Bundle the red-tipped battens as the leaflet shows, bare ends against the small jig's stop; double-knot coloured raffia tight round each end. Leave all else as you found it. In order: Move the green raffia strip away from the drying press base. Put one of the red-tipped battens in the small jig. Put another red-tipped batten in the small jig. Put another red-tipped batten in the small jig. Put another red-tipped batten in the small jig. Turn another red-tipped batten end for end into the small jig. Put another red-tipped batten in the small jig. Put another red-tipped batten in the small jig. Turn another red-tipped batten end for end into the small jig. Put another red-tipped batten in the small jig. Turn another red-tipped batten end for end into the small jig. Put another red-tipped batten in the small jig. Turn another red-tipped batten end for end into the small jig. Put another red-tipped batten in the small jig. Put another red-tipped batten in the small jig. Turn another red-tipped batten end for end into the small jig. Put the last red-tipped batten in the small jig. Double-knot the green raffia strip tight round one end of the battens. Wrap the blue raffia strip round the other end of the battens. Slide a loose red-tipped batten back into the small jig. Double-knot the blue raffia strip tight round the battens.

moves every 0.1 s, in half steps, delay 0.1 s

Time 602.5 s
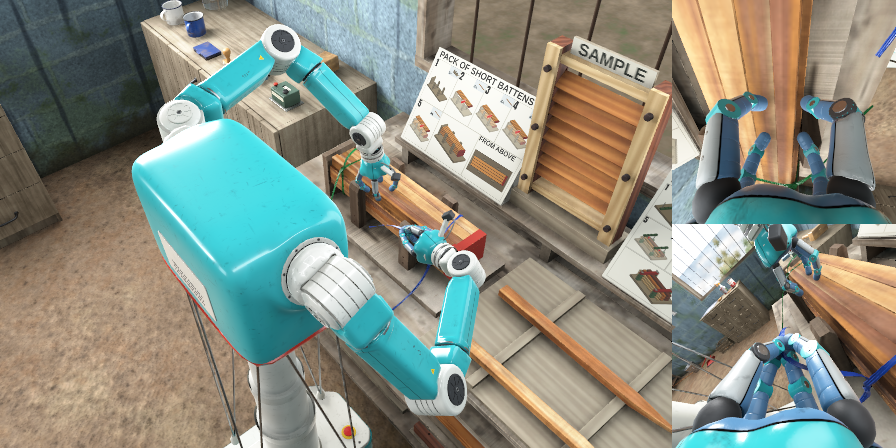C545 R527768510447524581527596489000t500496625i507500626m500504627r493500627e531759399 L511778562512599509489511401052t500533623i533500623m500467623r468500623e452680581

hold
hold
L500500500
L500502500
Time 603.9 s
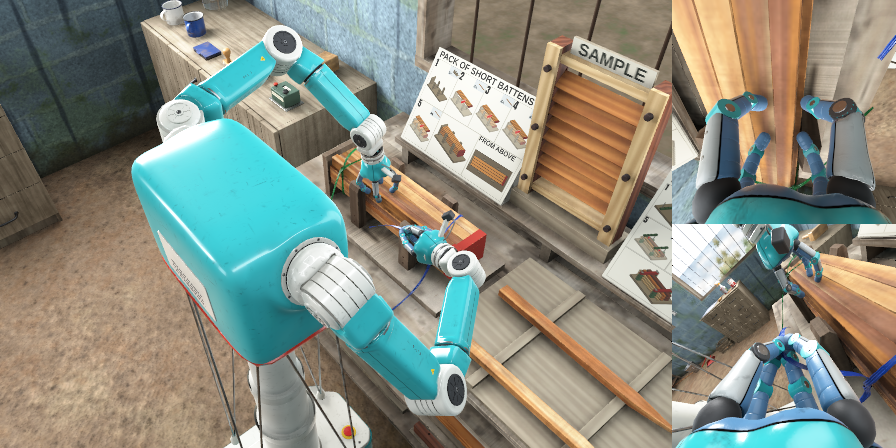C545 R527768510447524581527596489000t500496625i507500626m500504627r493500627e531759399 L511779561512599509489511401052t500533624i533500623m500467623r469500623e453680580

Lr496500501
L496504501
hold
Lr496500501
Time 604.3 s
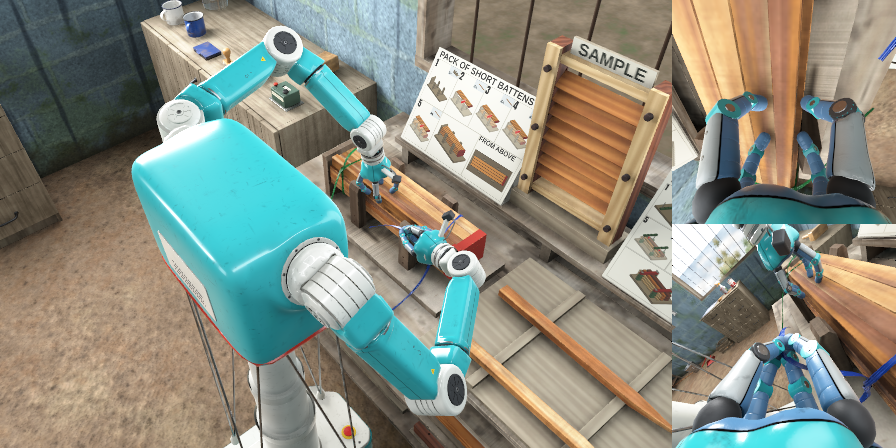C545 R527768510447524581527596489000t500496625i507500626m500504627r493500627e531759399 L511779561512599509489511401052t500533624i533500623m500467623r469500623e454680580

Lr495500500
hold
L494504502
L494506502
Lr494500501
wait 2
L494508502
L494510502r494500501
hold
Lr494500500
Lm500500501
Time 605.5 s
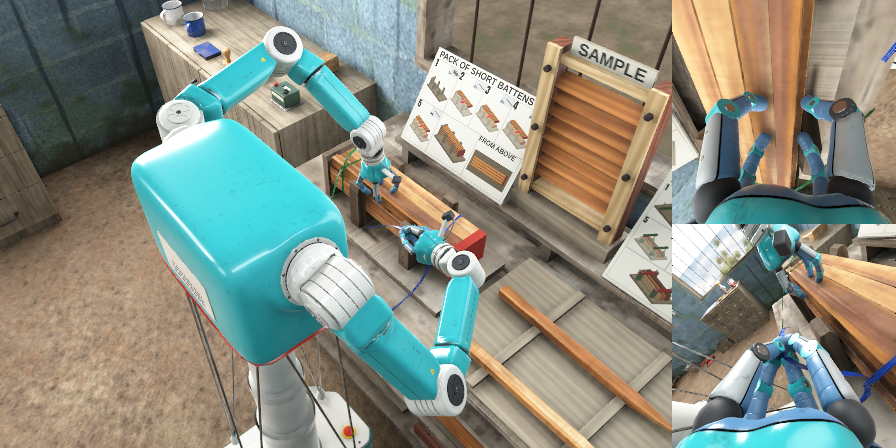C545 R527768510447524581527596489000t500496625i507500626m500504627r493500627e531759399 L511779561512599510489511401052t500533624i532500623m500467623r468500623e454681580

Lr494500500
Lt500495500i496500501m500503501r501500501
L495506504t500494499i496500500m500504500r503500500
L495504504i495500500m500505500r504500500
Lt500494500i494500500m500505500r505500500
Lm500505500r505500500
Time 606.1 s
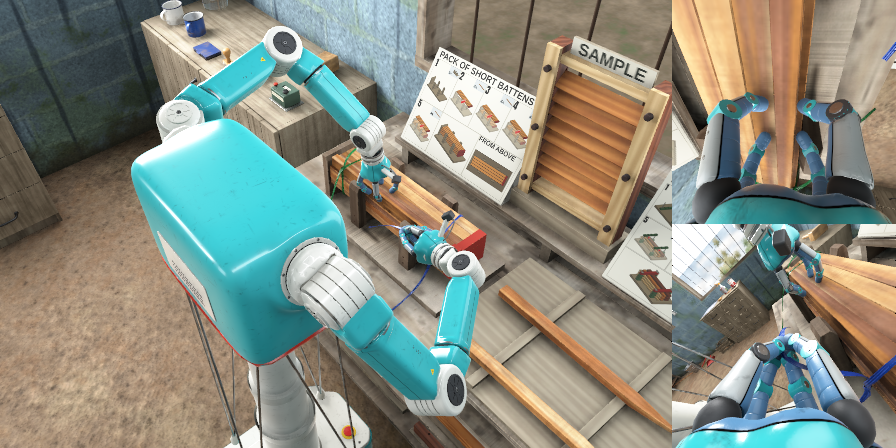C545 R527768510447524581527596489000t500496625i507500626m500504627r493500627e531759399 L511779562512599510489511401045t500528623i531500623m500469623r471500623e453680580

Lt500501500i495500500m500505500r505500500
L496504499i494500500m500505500r500500499
Lm500505500r499500500
Li494500500m500506500
Li493500499m500506500
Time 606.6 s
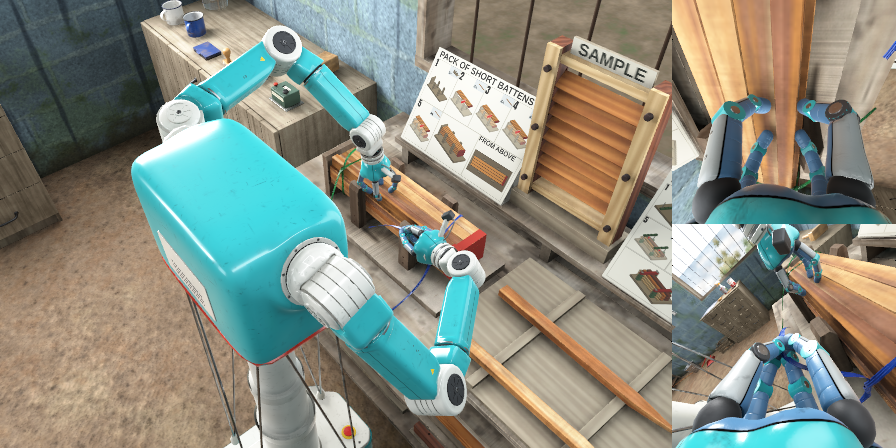C545 R527768510447524581527596489000t500496625i507500626m500504627r493500627e531759399 L511779562513599510489511401042t500528623i528500624m500472623r473500623e453680580

Li493500499m500506500
Li493500499m500506499
L495506497i494500499m500507499
Li495500500
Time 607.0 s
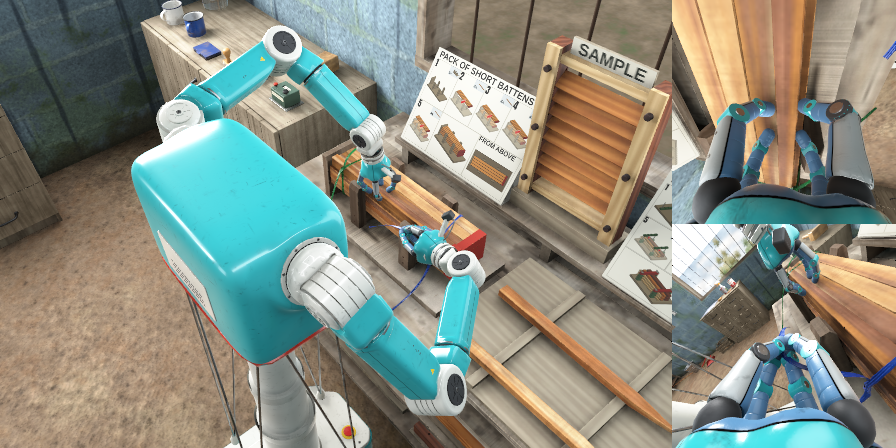C545 R527768510447524581527596489000t500496625i507500626m500504627r493500627e531759399 L511779562513599510489511401040t500529623i522500623m500475624r472500624e453680580

Li495500500
Li500500499m500506500
L495502497i501500500m500505500
L496500495t500489497i485500493m500514494r517500494
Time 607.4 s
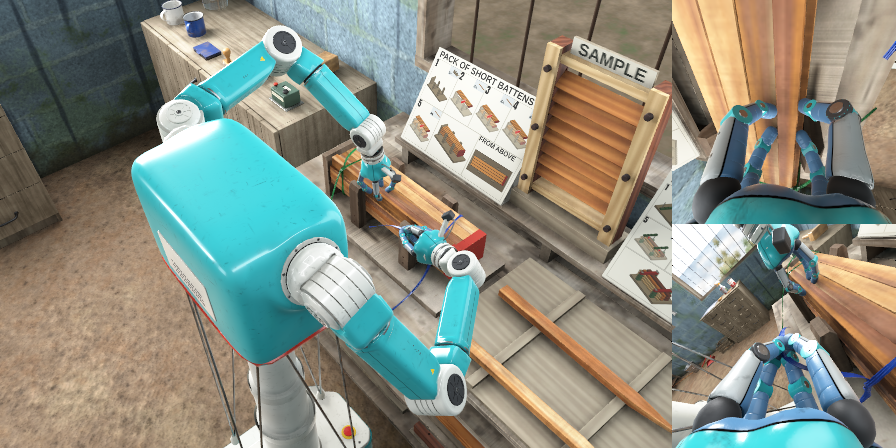C545 R527768510447524581527596489000t500496625i507500626m500504627r493500627e531759399 L511779562513599510489511401035t500529623i520500623m500480623r472500624e453680580

L501500489t500479491i470500482m500528483r531500484
L505500484t500472485i462500471m500537471r540500474
L510498480i464500472m500535472
L514498479i466500473m500534473r538500474
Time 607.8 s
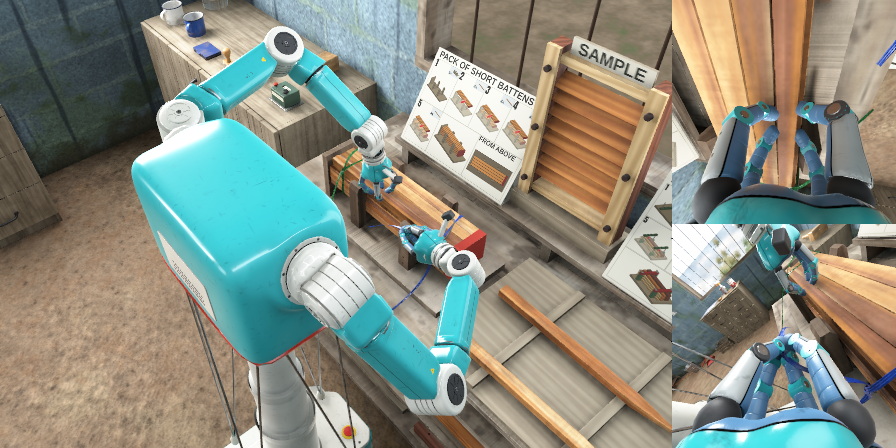C545 R527768510447524581527596489000t500496625i507500626m500504627r493500627e531759399 L512779561512599510489511401028t500525622i516500622m500483622r475500623e454680580

L515498481i466500474m500533474
L515498481
L514498479
L514498479
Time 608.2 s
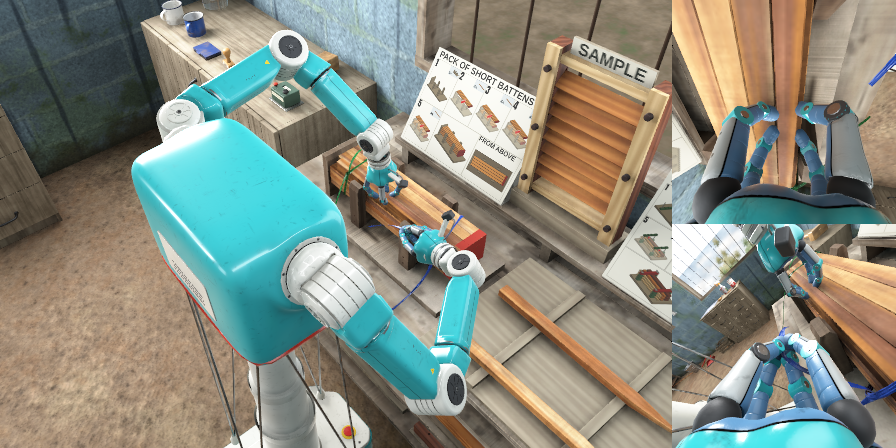C545 R527768510447524581527596489000t500496625i507500626m500504627r493500627e531759399 L515779556512599510489511401028t500525622i516500622m500484622r475500623e457682577

hold
hold
L501498496
hold
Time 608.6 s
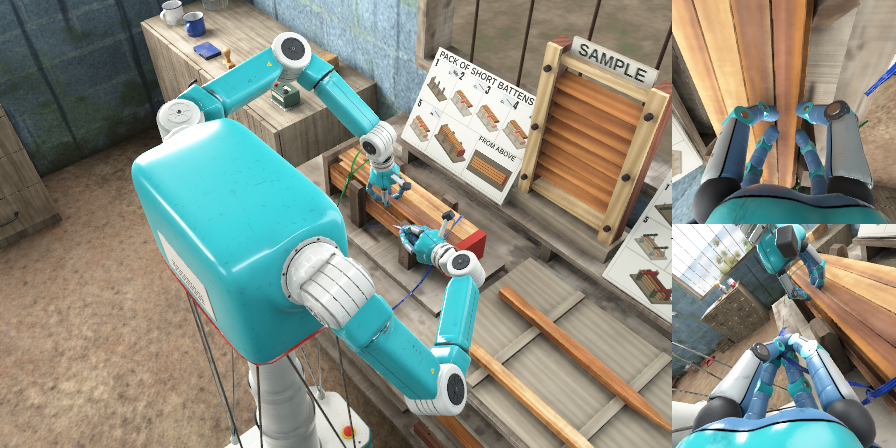C545 R527768510447524581527596489000t500496625i507500626m500504627r493500627e531759399 L517779555511599510489511401028t500525622i516500622m500484622r475500623e459682576

hold
hold
hold
L503498491
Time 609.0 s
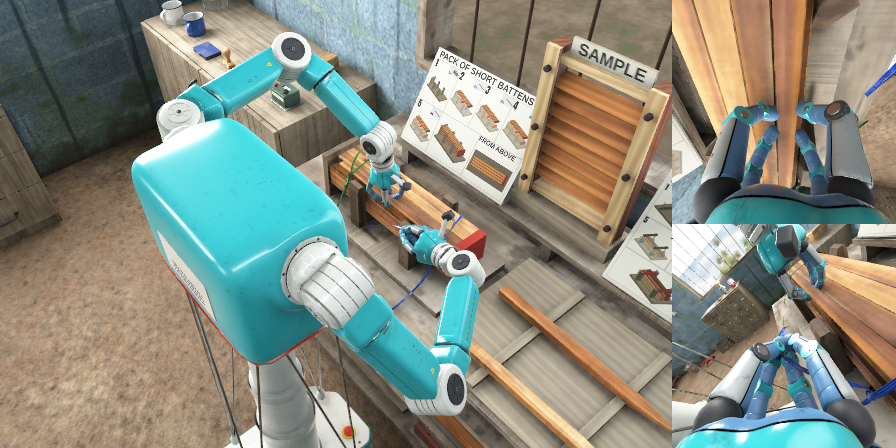C545 R527768510447524581527596489000t500496625i507500626m500504627r493500627e531759399 L517779554511599510489511401028t500525622i516500622m500484622r475500623e459682576

L508498487
L512498484
L512498484
L512498484e511498488
